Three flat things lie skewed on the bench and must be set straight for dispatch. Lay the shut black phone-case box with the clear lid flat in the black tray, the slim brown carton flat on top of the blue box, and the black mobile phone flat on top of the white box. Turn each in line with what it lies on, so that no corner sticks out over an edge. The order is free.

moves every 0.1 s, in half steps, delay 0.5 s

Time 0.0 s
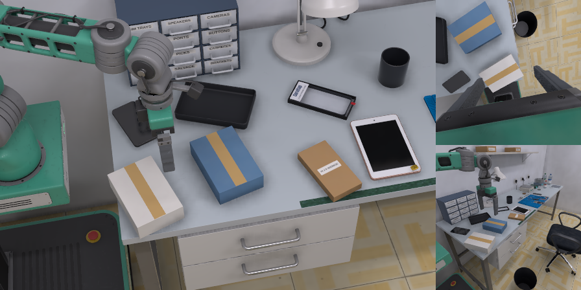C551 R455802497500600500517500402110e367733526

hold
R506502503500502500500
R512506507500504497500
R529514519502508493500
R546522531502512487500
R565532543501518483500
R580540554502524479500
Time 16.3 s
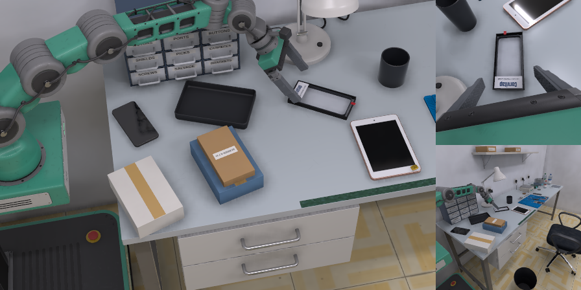C551 R537854591557581487477500403110e416782566

R520530495
R524534494
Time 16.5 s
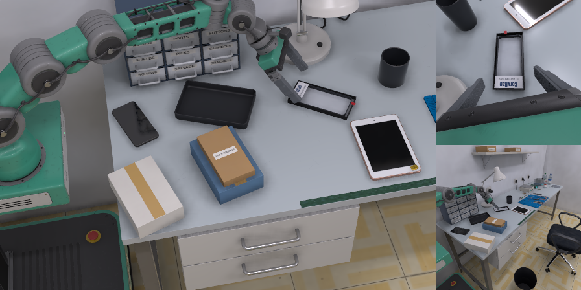C551 R537854591557581487478500403110e416782566

R524534494
R519526496
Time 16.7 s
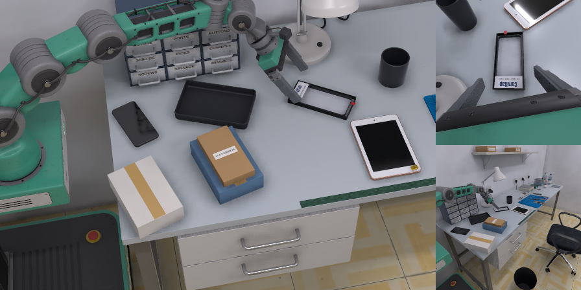C551 R537854591557581487478500403110e416782566

R513516499
R509510497
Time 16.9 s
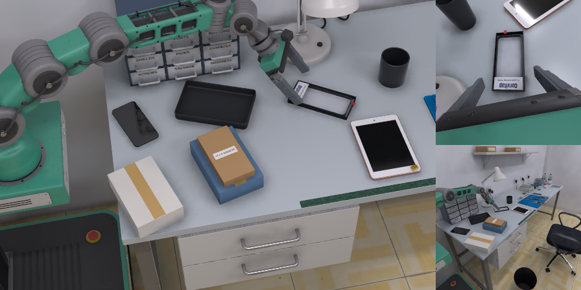C551 R539856591557581487478500402110e417784566

hold
hold
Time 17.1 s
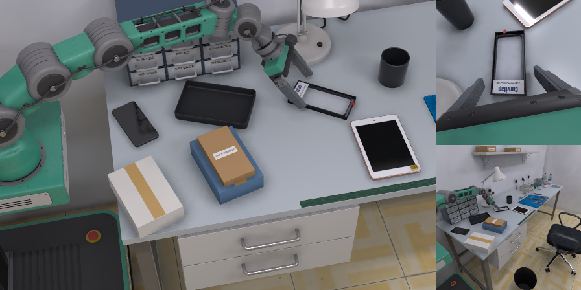C551 R541860590557581487478500403110e419788566

hold
hold
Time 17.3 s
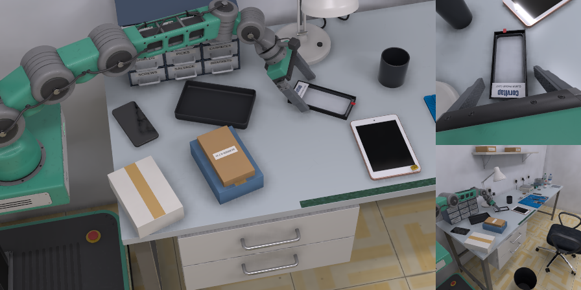C551 R543863590557581487478500403110e420793566

R500500500500500500465
hold
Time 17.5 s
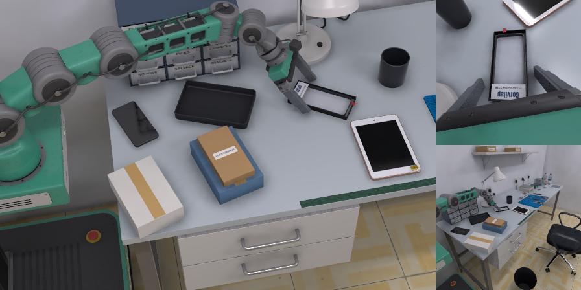C551 R544864590557581487478500403110e421795566

hold
hold
hold
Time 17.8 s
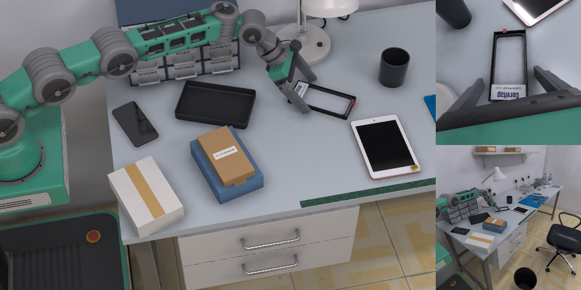C551 R544864590557581487478500403110e421795566

hold
hold
hold
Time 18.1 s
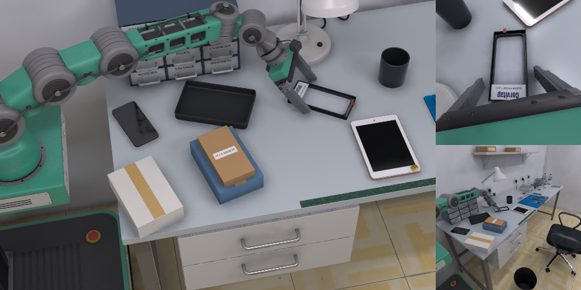C551 R544864590557581487478500403110e421795566

hold
R500500500500500500494
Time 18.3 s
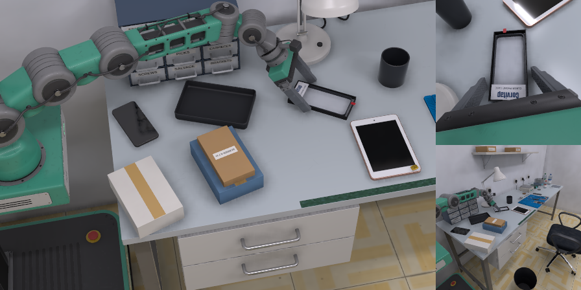C551 R544864590557581487478500403094e421795566

hold
hold
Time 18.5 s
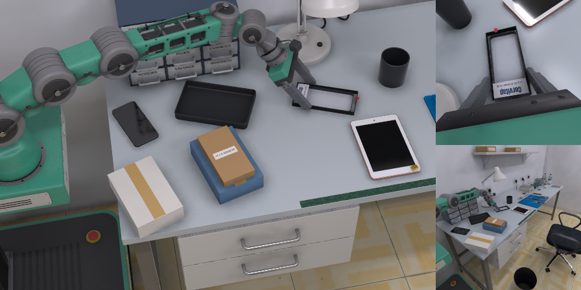C551 R544864590557581487478500403080e421795566

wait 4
R499494501
R496488501
R486480497
R475476488
R463478475500492500500
R453486464500486500500
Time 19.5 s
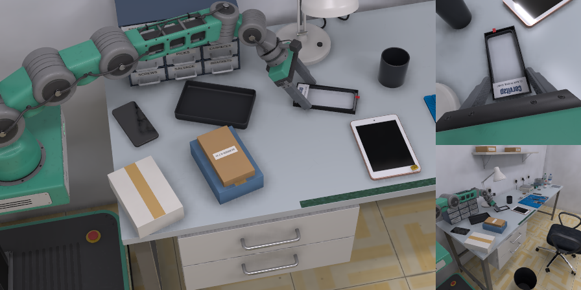C551 R544864590557581487478500403079e421795566

R448496459500482500500
R450502462501482501500
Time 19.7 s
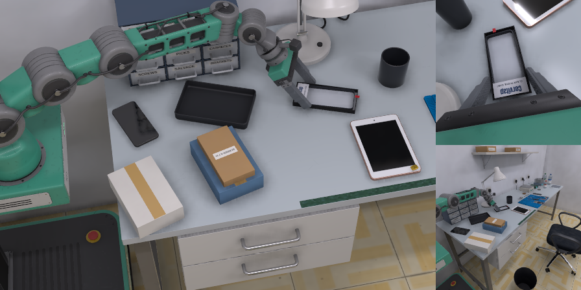C551 R543863590557581487478500403079e421794566

R457506466501482501500
R463508469501484501500
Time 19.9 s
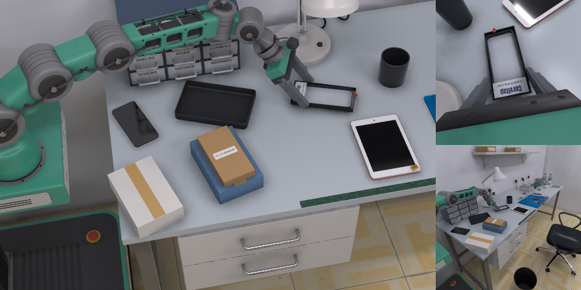C551 R541860589557581487478500402079e419788565

R468510472499486501500
R474512478499488501500
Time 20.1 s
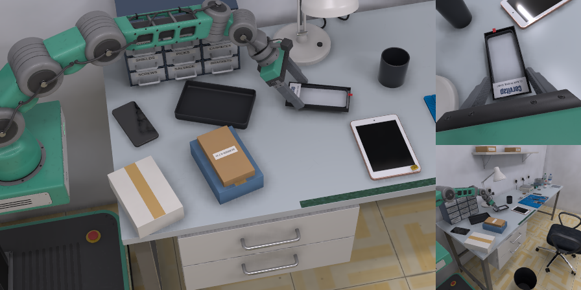C551 R537859586558581489483500402079e415777561

R481514482500492500500
R488514490500496500500
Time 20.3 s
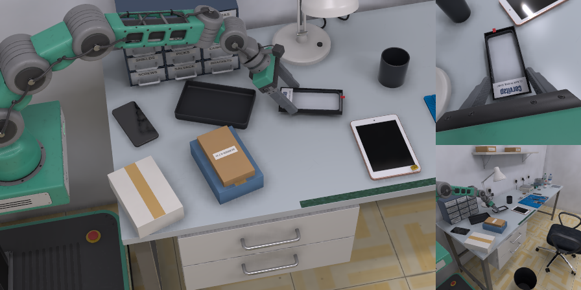C551 R532859582559581493489500401079e411770557

R493510496500498500500
R497508497
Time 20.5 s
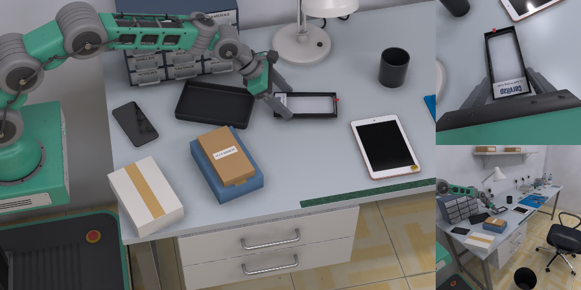C551 R528860578559581497495500400079e408765553

hold
hold
